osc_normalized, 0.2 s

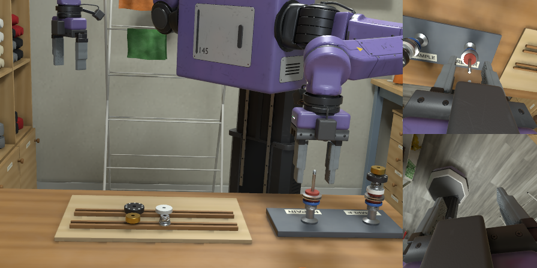R 362 -340 219, 0 0 -100, 0 -100 0, 94. L 365 443 106, 0 0 -100, 73 -68 0, 48. Base. Camera 1221 926 420, -72 -65 -25, -68 73 5

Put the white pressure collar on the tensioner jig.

[0.000, 0.000, 0.000, 0.000, 0.000, 0.000, -1.00, 0.039, -0.048, 0.157, 0.000, 0.000, 0.000, -0.02, 0.000, 0.000, 0.000]
